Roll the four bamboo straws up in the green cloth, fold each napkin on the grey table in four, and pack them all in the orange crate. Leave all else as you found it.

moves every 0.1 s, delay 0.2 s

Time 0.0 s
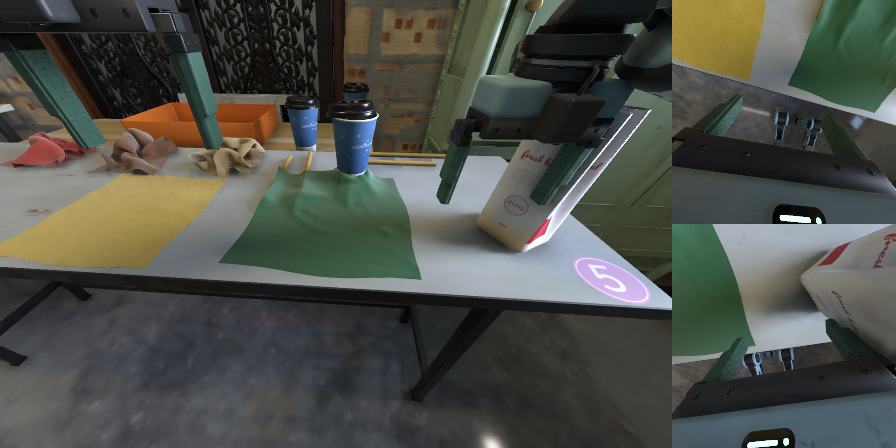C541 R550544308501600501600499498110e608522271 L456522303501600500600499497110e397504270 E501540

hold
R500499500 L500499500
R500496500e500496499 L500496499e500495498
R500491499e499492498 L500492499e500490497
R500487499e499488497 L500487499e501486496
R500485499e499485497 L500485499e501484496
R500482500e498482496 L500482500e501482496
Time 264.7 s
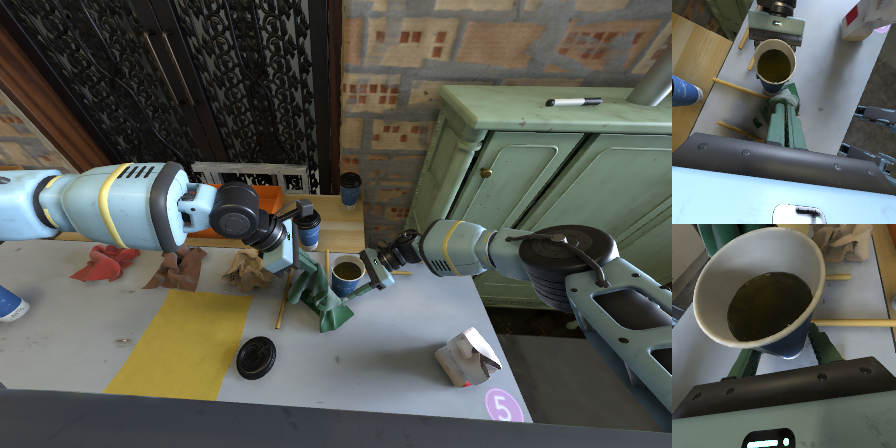C546 R506649328419553475471500596062e584570293 L488609321549587508516500401002e390542292 E503545

hold
hold
hold
hold
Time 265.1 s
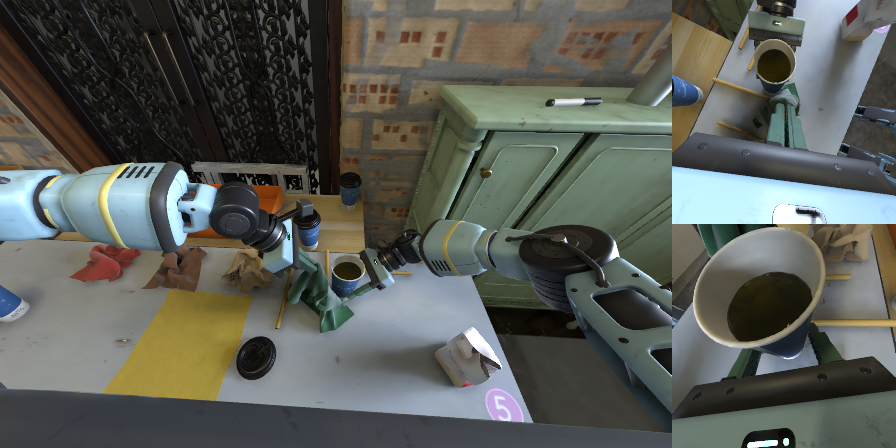C546 R506649328419553475470500596062e584570293 L488609321549587508516500401002e390542292 E503545

hold
hold
hold
hold
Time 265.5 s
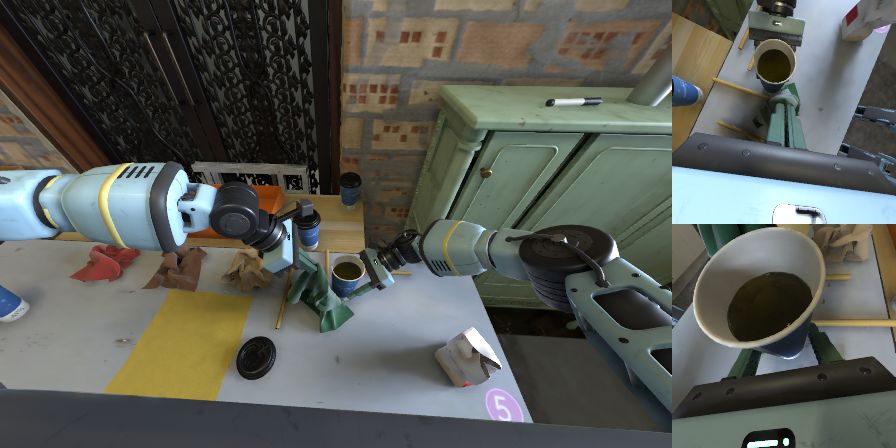C546 R506649328419553475471500596062e584570293 L488609321549587508516500401002e390542292 E503545

hold
hold
hold
hold
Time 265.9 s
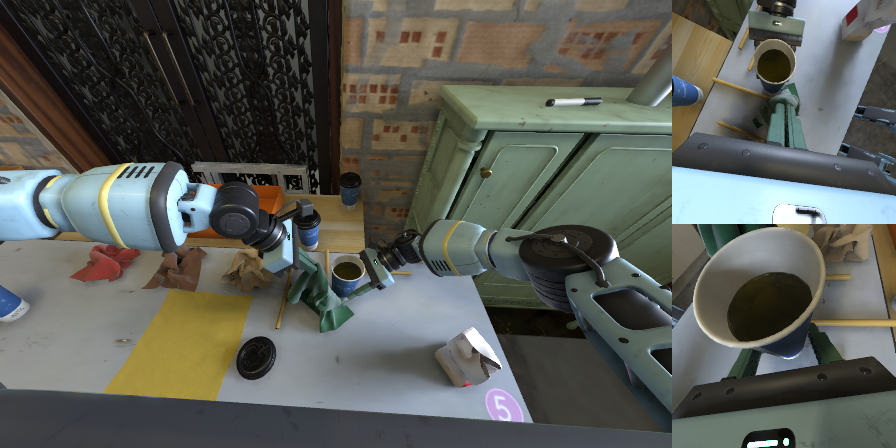C546 R506649328419553475470500596062e584570293 L488609321549587508516500401002e390542292 E503545

hold
hold
hold
hold
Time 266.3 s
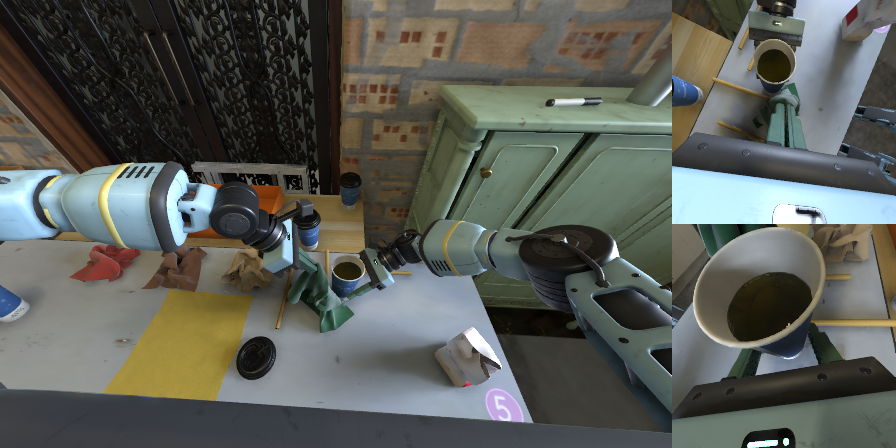C546 R506649328419553475470500596062e584570293 L488609321549587508516500401002e390542292 E503545

hold
hold
hold
hold
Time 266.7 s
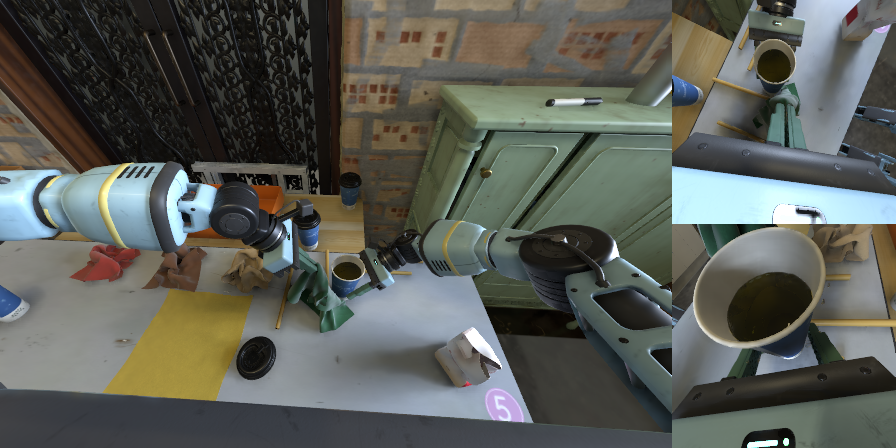C546 R506649328419553475470500596062e584570293 L488609321549587508516500401002e390542292 E503545

hold
hold
hold
hold
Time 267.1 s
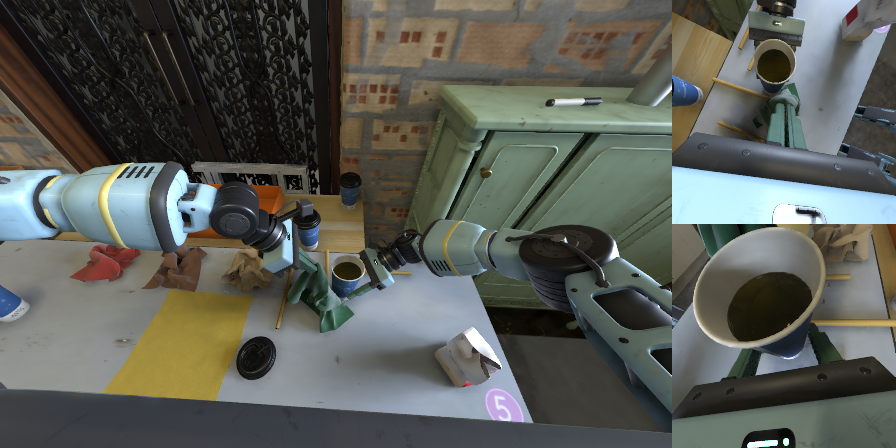C546 R506649328419553475471500596062e584570293 L488609321549587508516500401002e390542292 E503545

hold
hold
hold
hold
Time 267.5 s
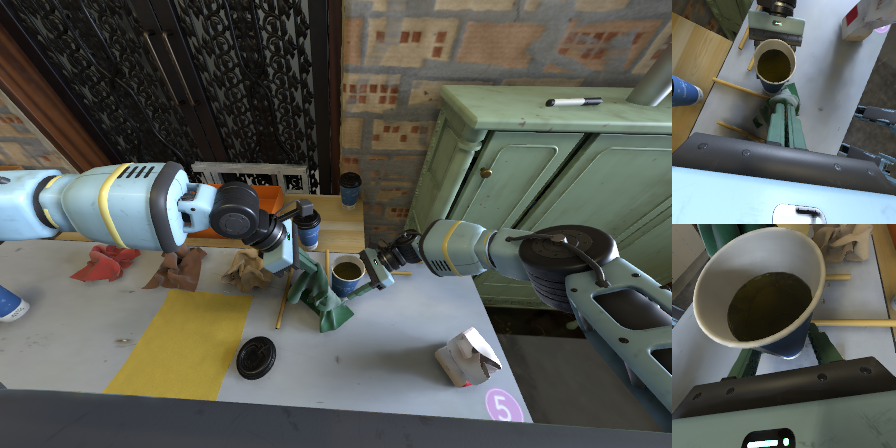C546 R506649328419553475471500596062e584570293 L488609321549587508516500401002e390542292 E503545

hold
hold
hold
hold
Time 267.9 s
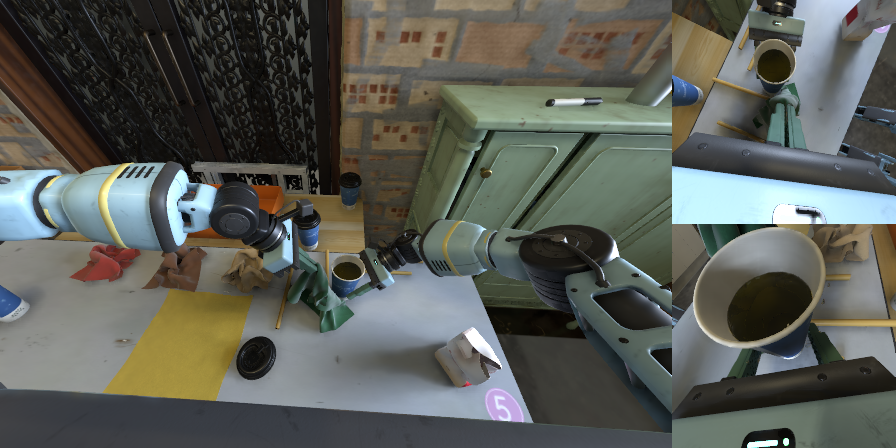C546 R506649328419553475470500596062e584570293 L488609321549587508516500401002e390542292 E503545

hold
hold
hold
hold
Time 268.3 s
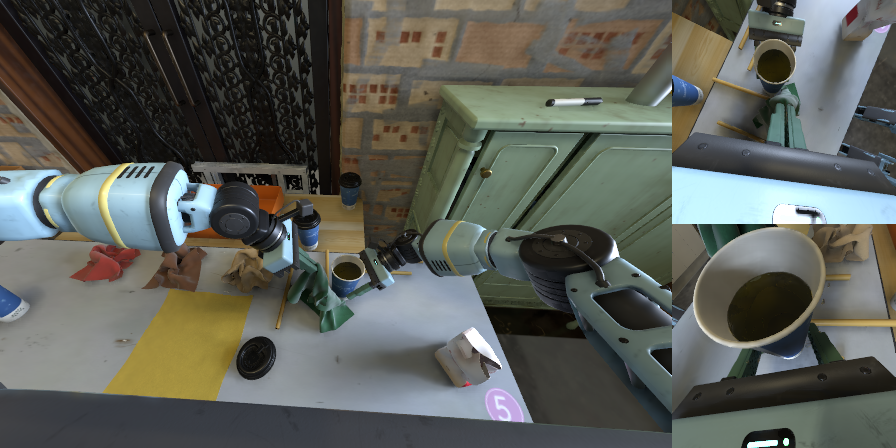C546 R506649328419553475470500596062e584570293 L488609321549587508516500401002e390542292 E503545

hold
L494489492
L489478484e486486488
L487473481e485483486
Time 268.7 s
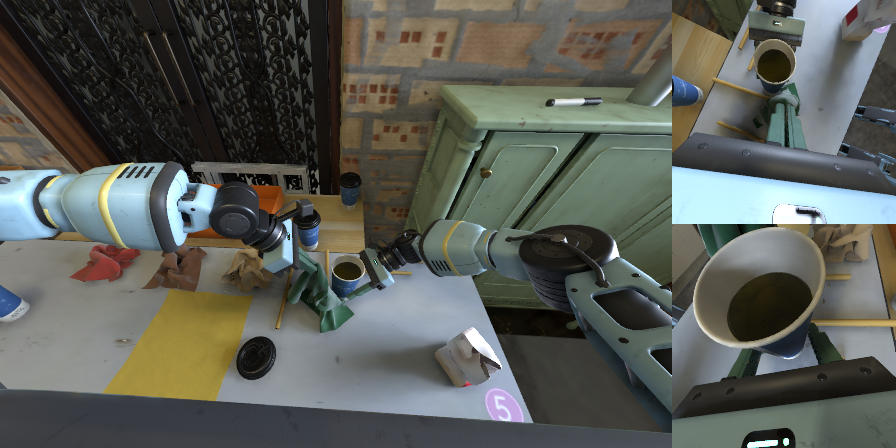C546 R506649328419553475470500596062e584570293 L488609321549587508516500401002e390542292 E503545

L487475480
L488484477
L489493473
L490498470
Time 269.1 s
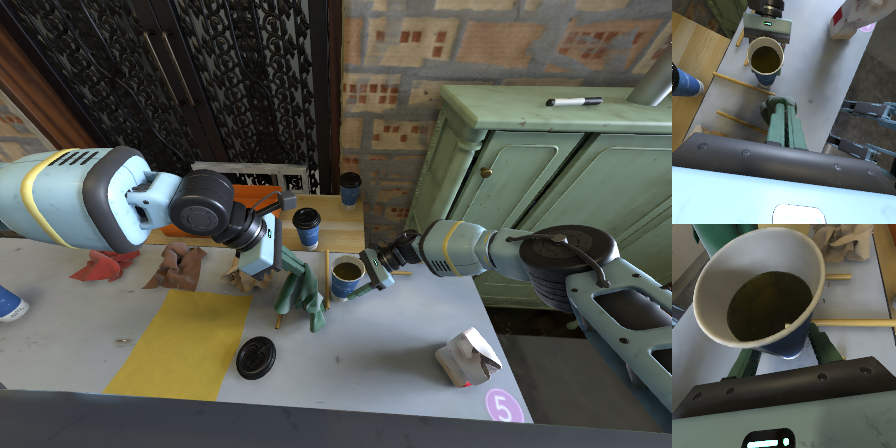C546 R506649328419553475470500596062e584570293 L483599314549587508516500401002e384536286 E503545

L490498469
L490498469
L491500472e489499487
R500499500500500499500 L498510482e497501497
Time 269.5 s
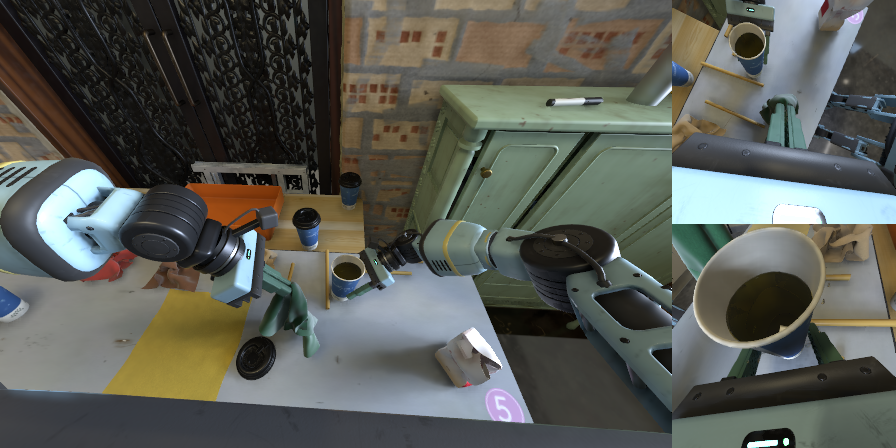C546 R506649328419553475470500596062e584570293 L478597300549587508516500401002e377536280 E503545

R500500500500500498500 L506520492
R500500501501500498500 L511526497
R500500501501500498500 L511527498
R501499500501500498500 L510526497
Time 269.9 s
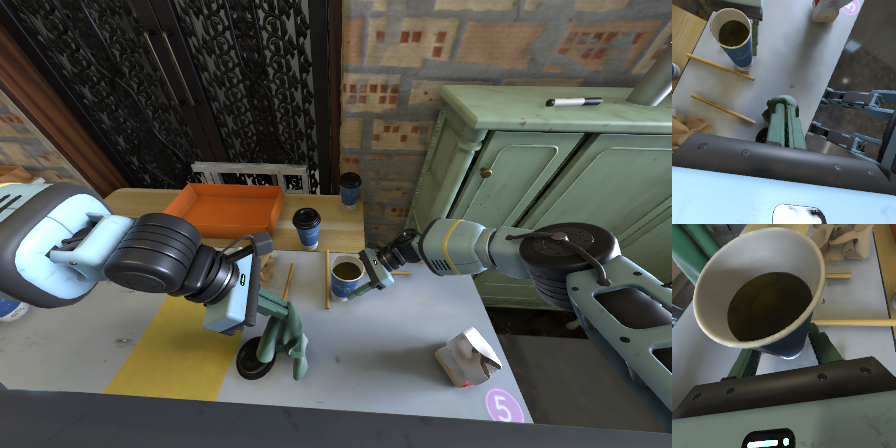C546 R506649328420555475471500596062e584569293 L478602293549587508516500401002e375537278 E503545

R501499499500500498500 L511526496
R501500500500500498500 L516526497
Re501502499 L521526498e522517519
R500499500501500499500 L523525498e525516520
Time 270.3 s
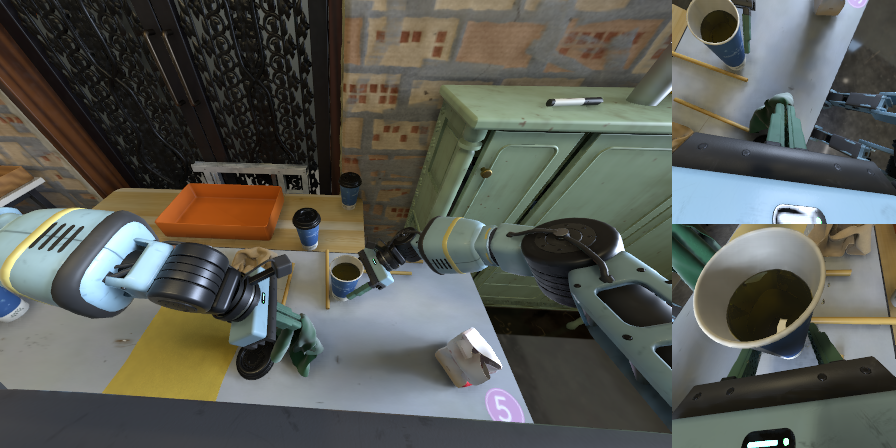C546 R507649329422558476471501596062e584567294 L483614292549587508516500401002e381544285 E503545

R501499500501500499500e503501499 L523525497
R500500500500500499500e502501499 L522525497
R500500500500500499500 L522525498500500499500
R500500500501500498500 L522525499
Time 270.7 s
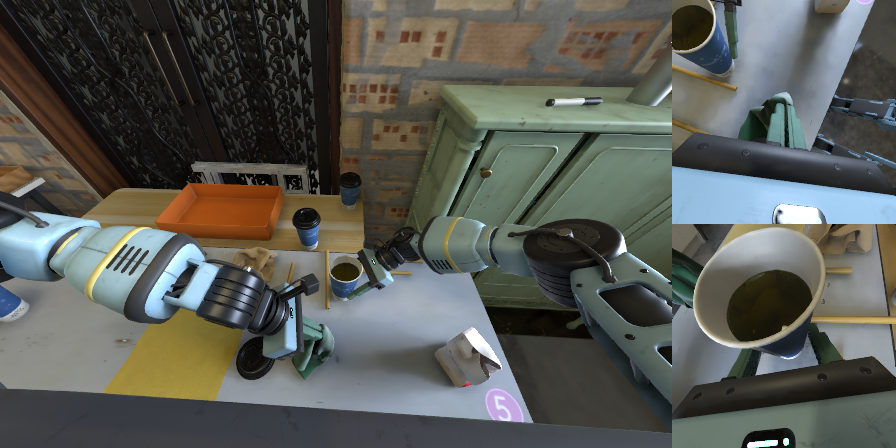C546 R507650329423560476470500596062e584568293 L493626291549587508516500401002e392552293 E503545

L523524498
L523523498
L524521498
L524519499
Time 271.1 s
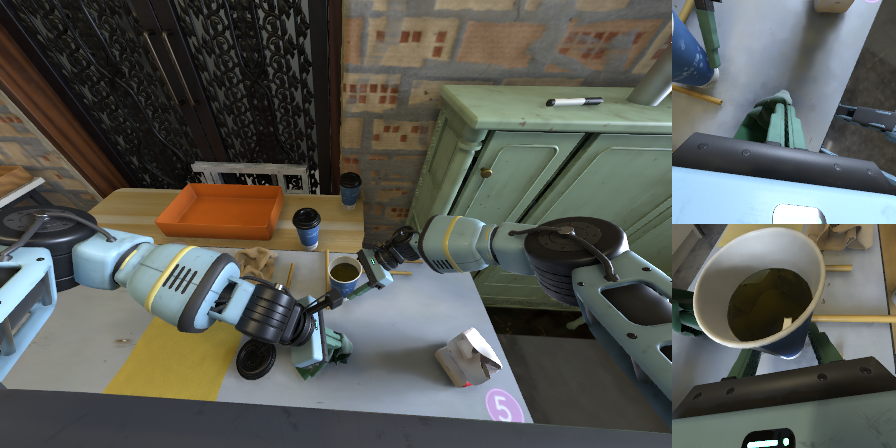C546 R507650329425562477471500596062e584567294 L503636290549587508516500401002e402563297 E503545

L524519498
L524519498e527515504
L524518499e527514503
L524518499e526515500
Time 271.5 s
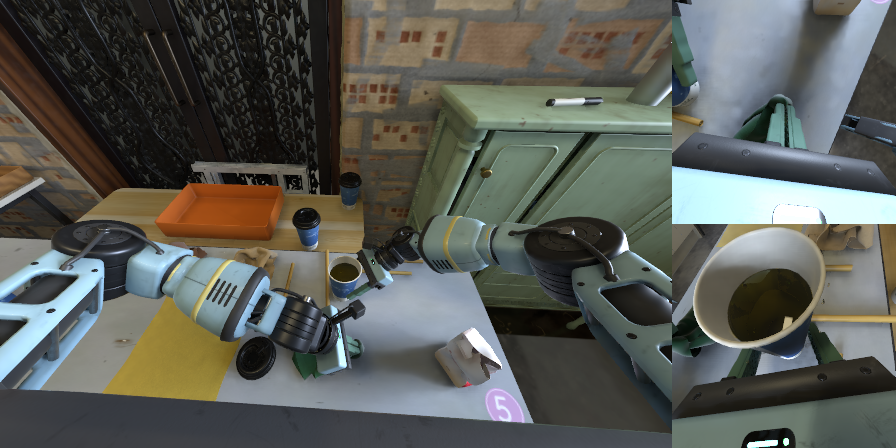C546 R507650329425562477471500596062e584567294 L512644290549587508516500401002e413572299 E503545

L522518498
L514511499
hold
hold
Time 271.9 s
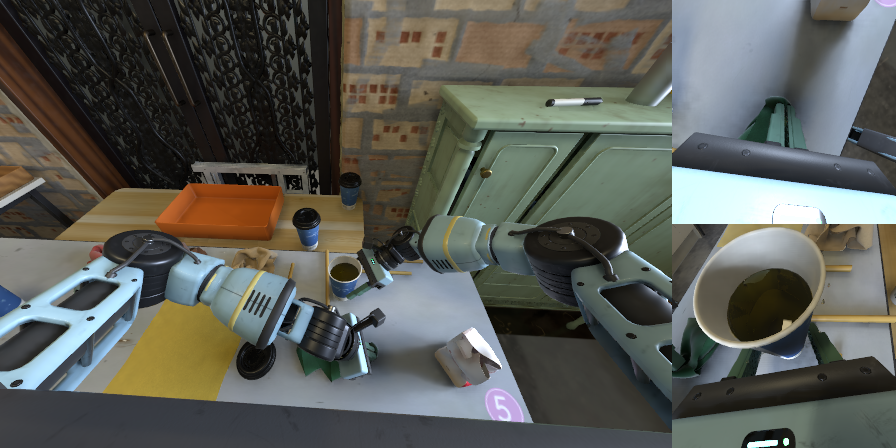C546 R507650329425562477471500596062e584567294 L523653289549587508516500401002e424578300 E503545

hold
R501500500 L500500500
hold
R500500500
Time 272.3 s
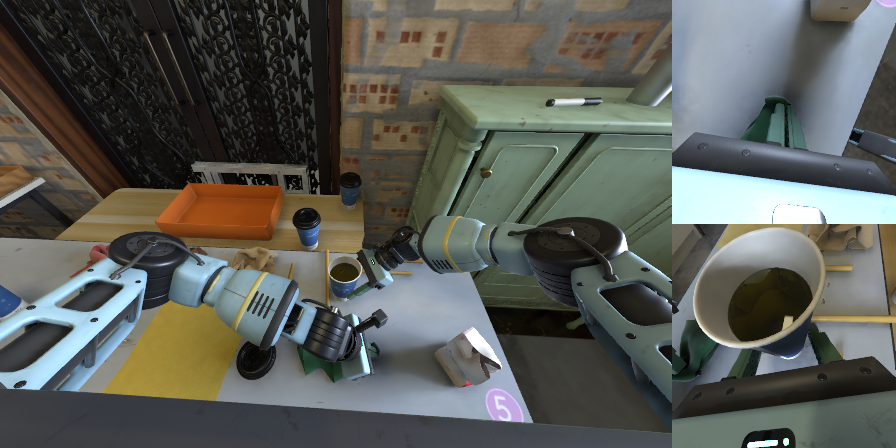C546 R507650329425562477471500596062e584567294 L523653289549587508516500401002e425579300 E503545

hold
hold
R500500500500500500490 L500500500500500500513
R500500500500500500490
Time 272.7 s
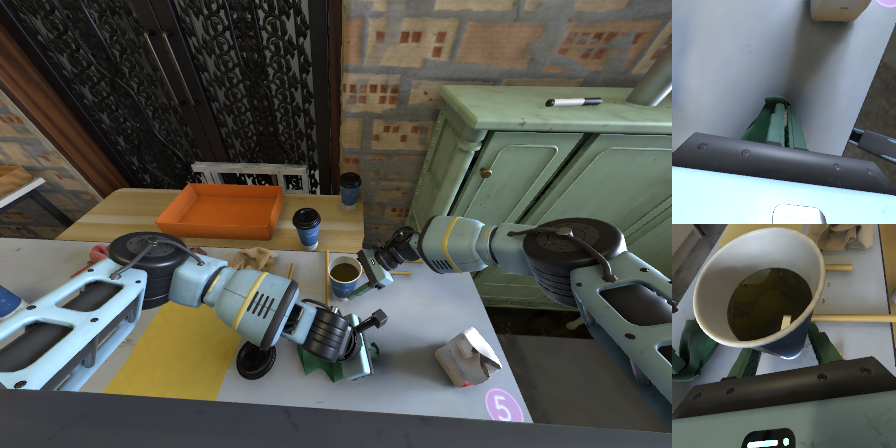C546 R507650329425562477471500596062e584567294 L523653289549587508516500401002e425579300 E503545

hold
hold
R500500500500500500507 L500500500500500500515
hold
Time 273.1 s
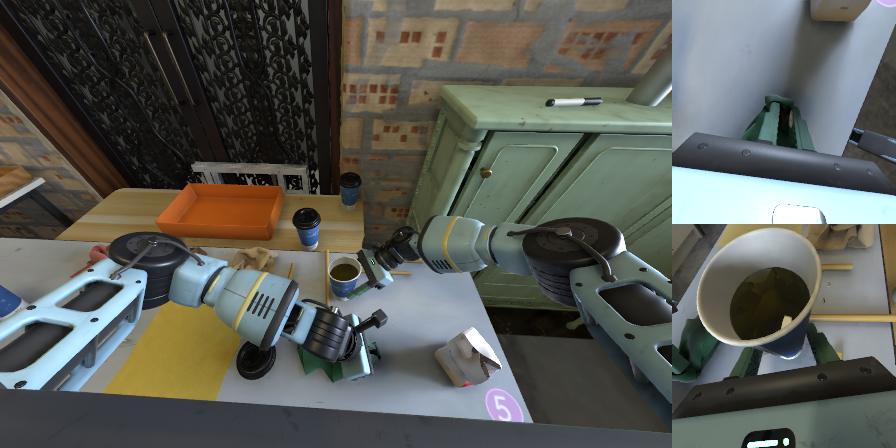C546 R507650329425562477471500596059e584567294 L523653289549587508516500401015e425579300 E503545

hold
hold
R500500499500500500503 L498496499500500500507
L494489499
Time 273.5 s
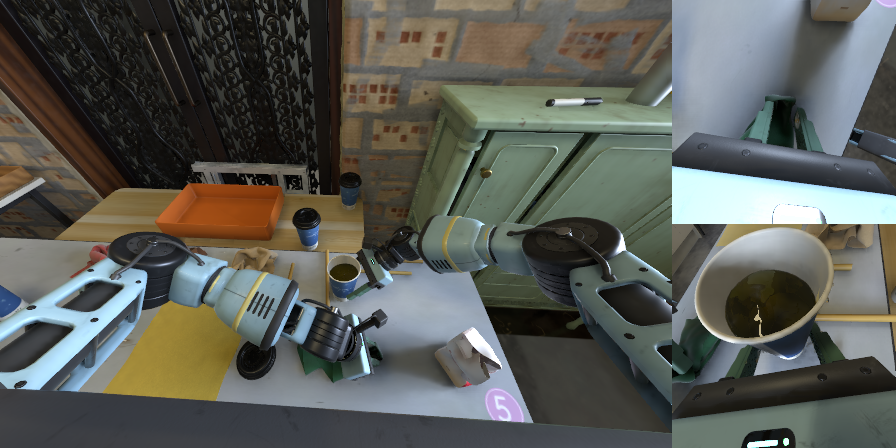C546 R507650329425562477471500596066e584567294 L523653289549587508516500401030e425579300 E503545

R500499500500500500504 L491484499500500500508
L490482498
R500500501500500500504 L484483499499498502508
L473486501498494506500
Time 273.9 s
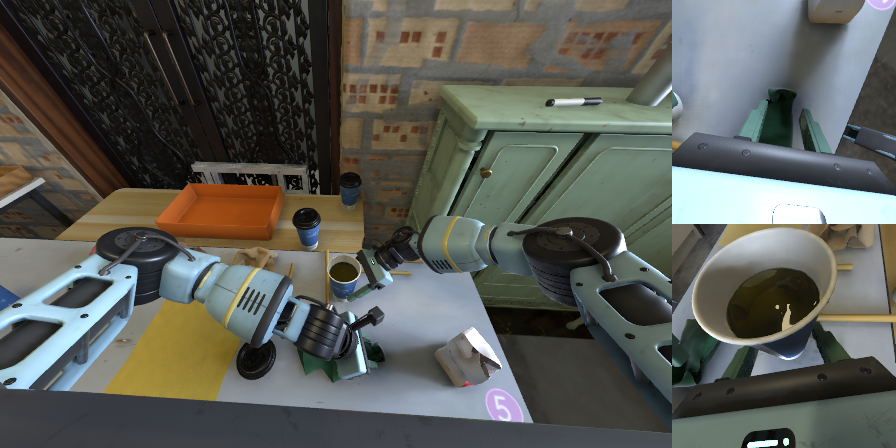C546 R507650329425562477471500596073e584567294 L521648289549587508516500401045e423577300 E503545

R500500500500499500503 L465488503497491508509e480483500
L462488503497489509500e480481500
R500500500500500500504 L462489503497489509509
L462489502497490509500
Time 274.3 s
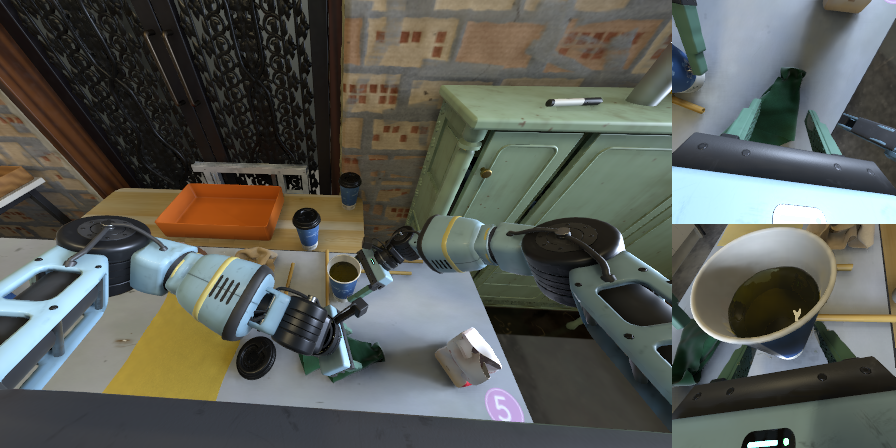C546 R507650329425562476470500595080e584567294 L508642290541591510526499404062e415571300 E503545

R500500500500500500504 L462488502497490510509
L463487503497490510500
L460493502496489509510e478485492
L454504501495488509500e474490488
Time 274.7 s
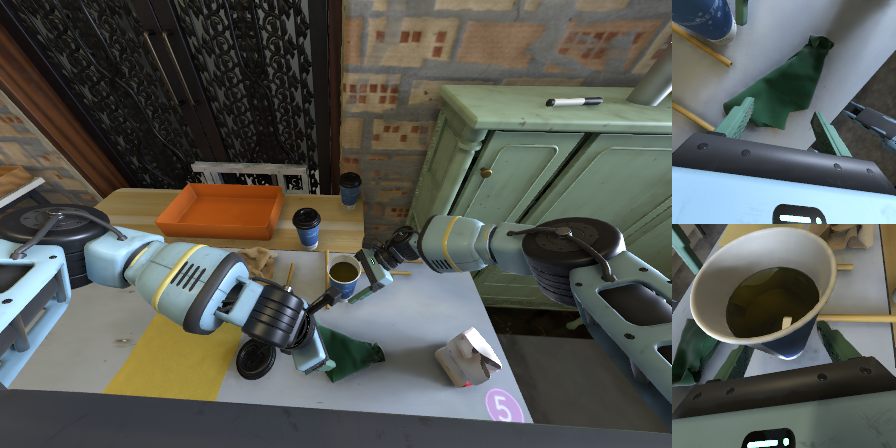C546 R507650329425562476470500595088e584567294 L492637290526596511541500409080e406563299 E503545

L451511500494487509510e471495485
R500500500 L450512499493487509500e471498482
L450512499493487509510e472497481
L450512499494487509500e474496480
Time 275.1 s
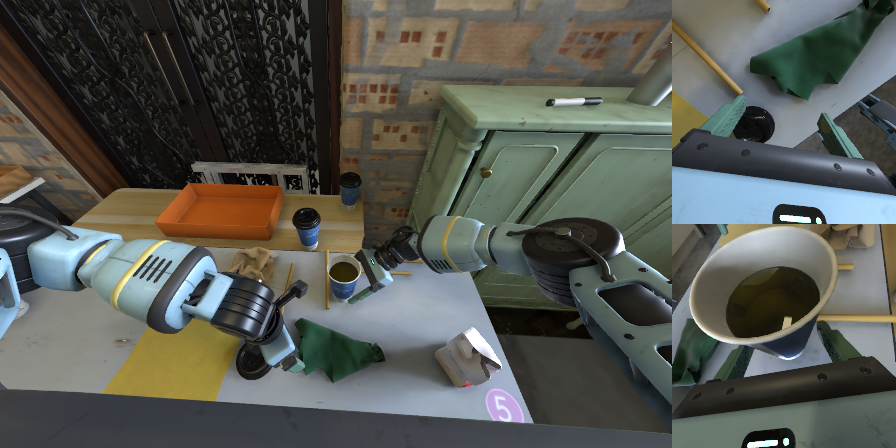C546 R507650329425562476470500595088e584567294 L472638291512599507557499418100e394559294 E503545

L461510499495490508500
L481504500
hold
hold
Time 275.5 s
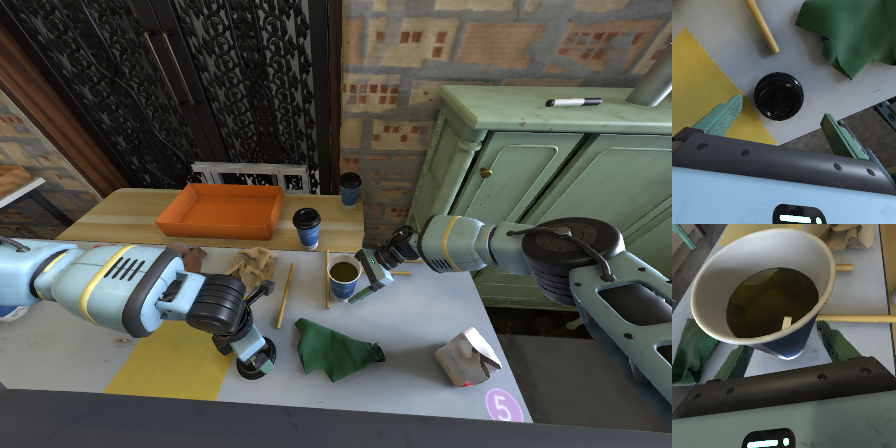C546 R507650329425562476470500595088e584567294 L454642291501600500569500428110e383558286 E503545

hold
hold
R505495501 L497520500
R510492503 L493538500
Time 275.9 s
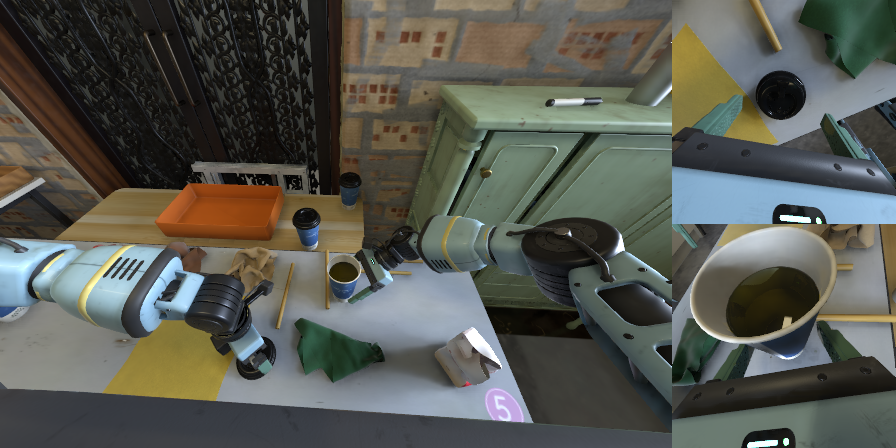C546 R507650329425562476470500595088e584567294 L453643291500600500570500428110e383558286 E503545

R511492504 L494534499
R508492503 L498519500
R508493503 L500512500
R508494502 L500510499
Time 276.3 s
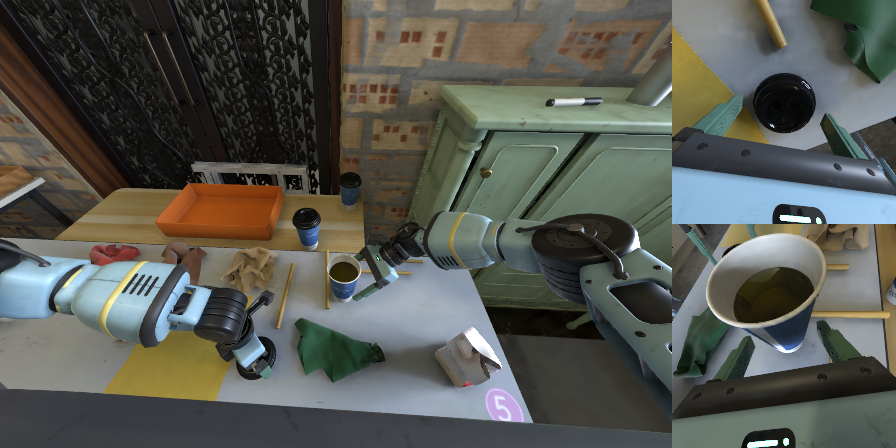C546 R510647330425562476470500595088e586565293 L451655291499600500570500428110e383564285 E503545

L500506500
hold
hold
L500500500
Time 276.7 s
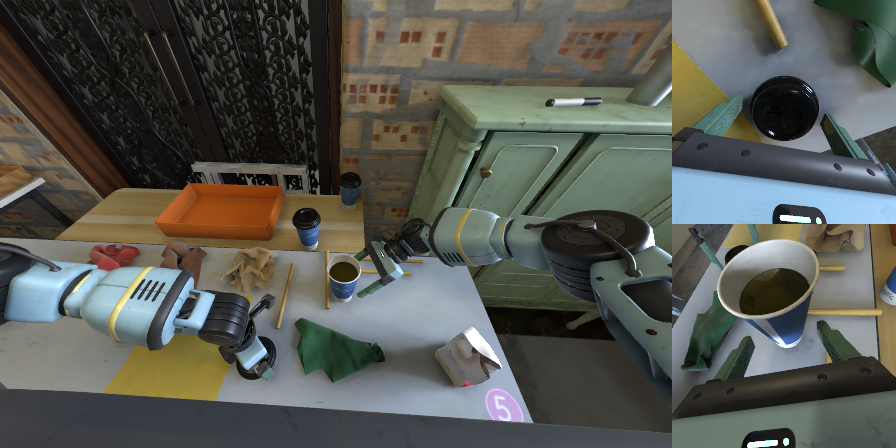C546 R513645331425562476470500595088e588563293 L451658291499600500570500428110e384566285 E503545

L500500500500500500497
hold
L500500500500500500497
hold
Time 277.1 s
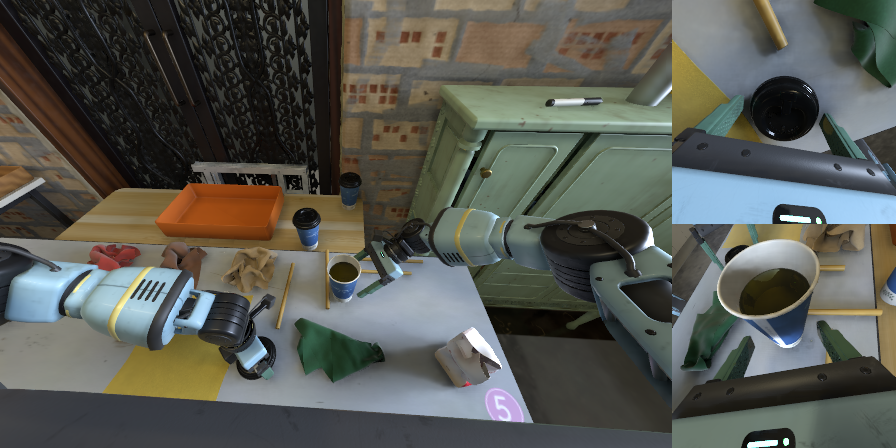C546 R513645331425562476470500595088e588564293 L451658291500600500570500428107e384566285 E503545

L500500500500500500497
hold
L500500500500500500497
hold
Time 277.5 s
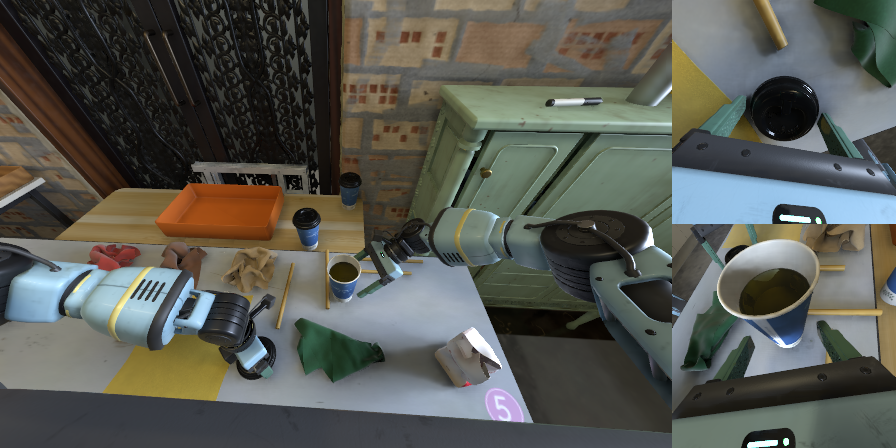C546 R513645331425562476470500595088e588564293 L451658291500600500570500428101e384566285 E503545

L500500500500500500497
hold
L500500500500500500497
hold
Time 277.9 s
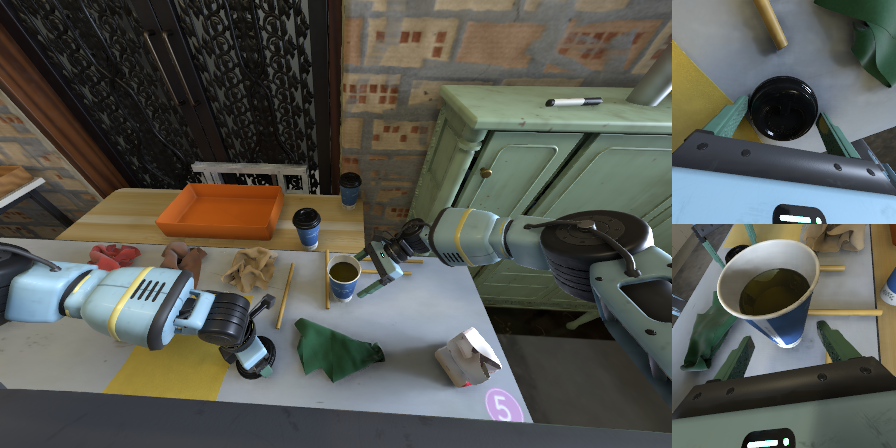C546 R513645331425562476470500595088e588564293 L451658291500600500570500428096e384566285 E503545

hold
hold
L502483502e499488503
L504466504
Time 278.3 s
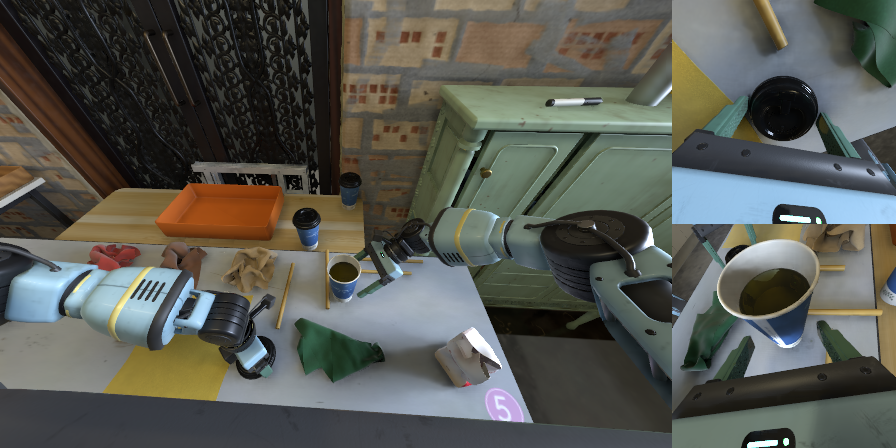C546 R513645331425562476470500595088e588564293 L451658291500600500570500428096e384566285 E503545

L505459505
L506462506
L514467512
L524472518
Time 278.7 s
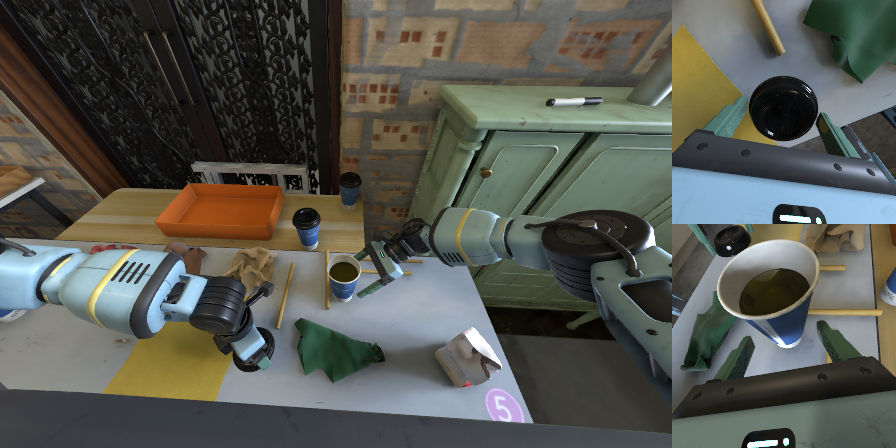C546 R513645331425562476470500595088e588563293 L453646292500600500570500428096e383559286 E503545

L529474522e525484520
L529474523
L529474522
L528475521
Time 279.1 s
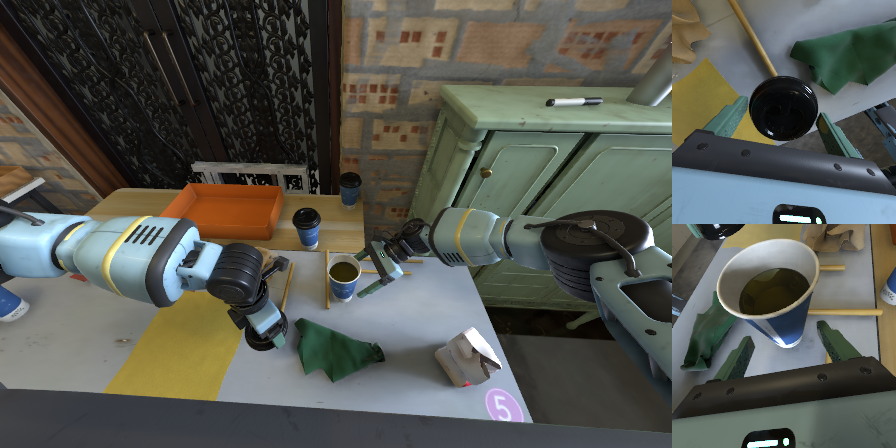C546 R513645331425562476470500595088e588564293 L463632300500600500570500428096e389553291 E503545

L528474522
L529476522
L530485522
L530495522
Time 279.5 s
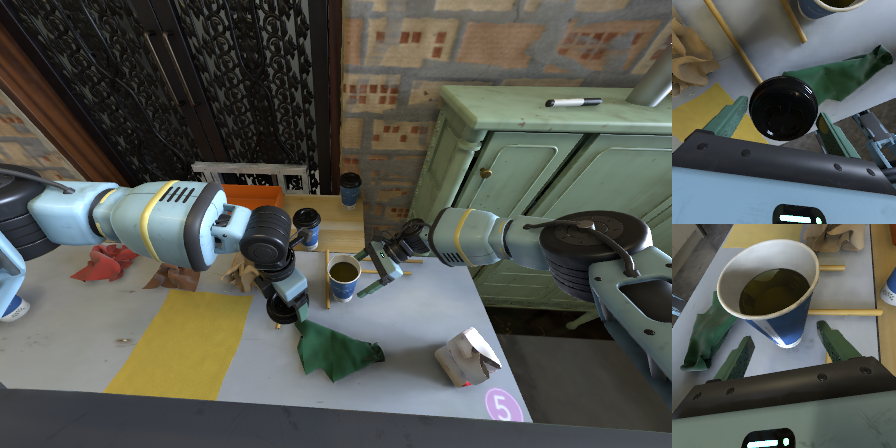C546 R513645331425562476470500595088e588564293 L476620309500600500570500428096e400548298 E503545

L530501522e533500512
L530502522501500500500
L530501522
L530500522
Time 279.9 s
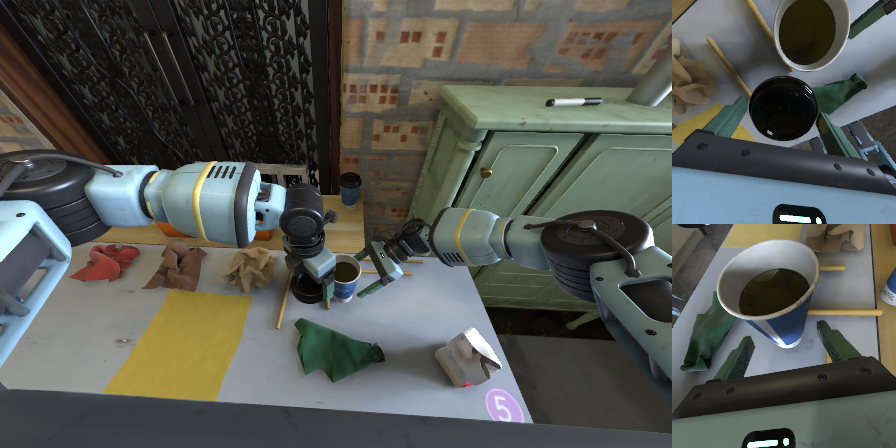C546 R513645330425562476470501595088e588563293 L489618318500600499570499428096e414546303 E503545

L530501522
L529502521
L520505515
L510508508
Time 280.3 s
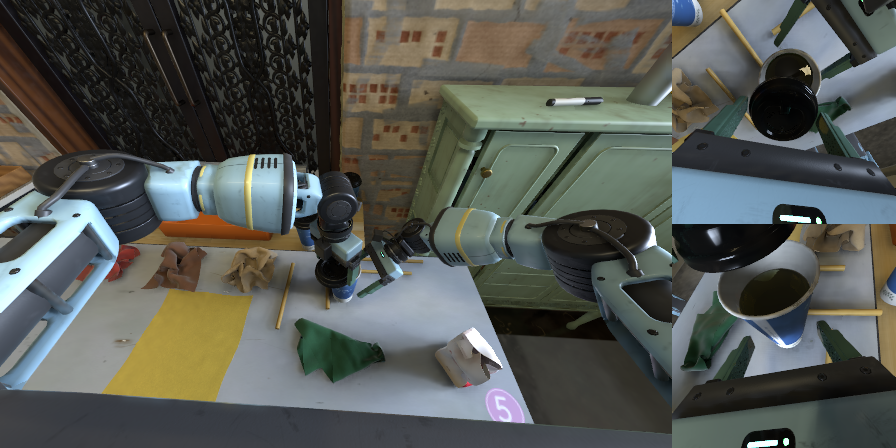C546 R513645330425562476470500595088e588563293 L502618327500600499570500428096e428548306 E503545

L505510505
L505510504
L503506503
L501502501
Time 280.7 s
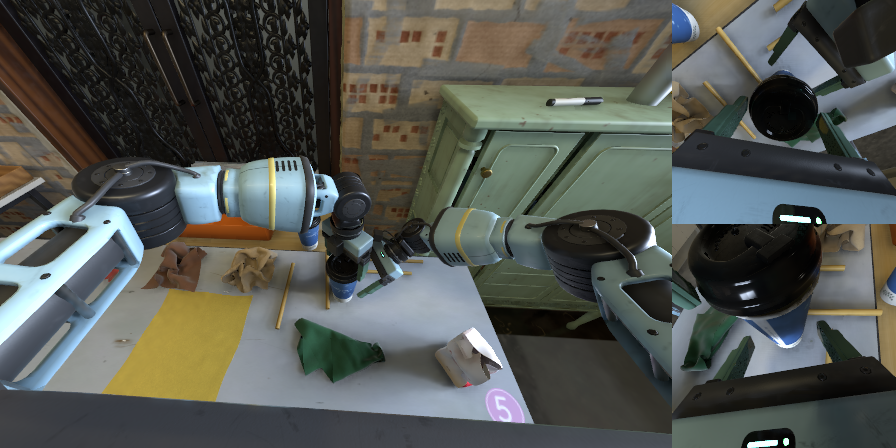C546 R513645330425562476470500595088e588563293 L507621331500600500570500428096e435551306 E503545

L500500500
hold
L500501500
L501503500
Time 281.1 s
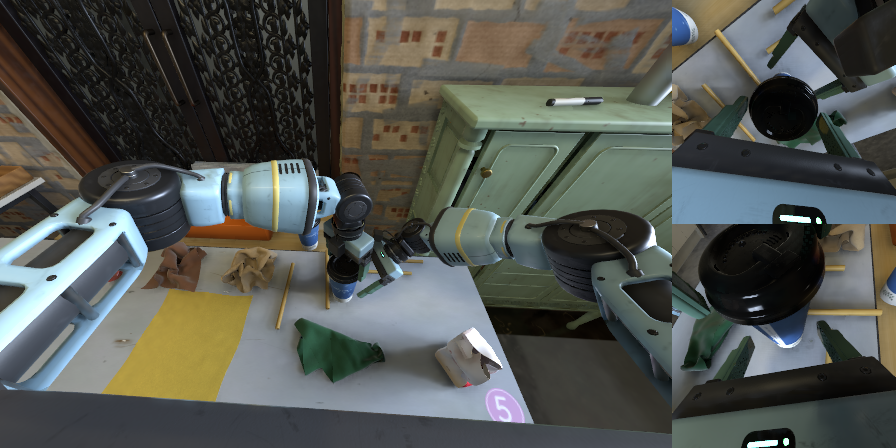C546 R513645330425562476470500595088e588563293 L508622332500600500570500428096e436552306 E503545

L501505501
L501504501
hold
L500504500500500500500
